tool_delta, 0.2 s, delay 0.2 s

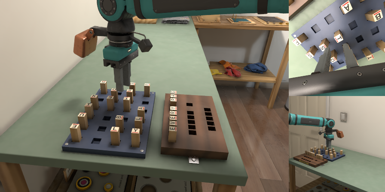R -60 290 591, 1 100 0, -43 1 -90, 30. Camera 371, 0 49 87, 100 -1 0

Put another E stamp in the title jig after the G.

R467524536500499463500
